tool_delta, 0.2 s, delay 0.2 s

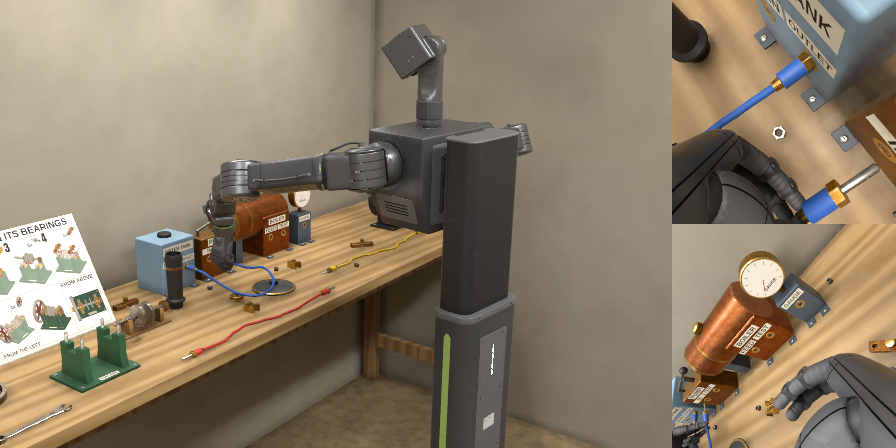R 127 612 2476, -68 8 -73, -55 61 57, 46, tips 13 10 105, 20 68 105, 5 68 105, -8 34 55, -18 33 50. L -303 769 2228, 31 71 63, 42 -70 57, 4, tips 13 -27 105, 20 -44 105, 5 -44 107, -9 -36 47, -18 -35 43. Base. Camera 838, 0 28 96, 100 -1 0

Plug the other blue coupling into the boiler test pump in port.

R500500500500500500501t500500500i500501500r500500500l500500500 L507494504500497497496t500487496i499504498m499507496r500501501l500500500 B500500500
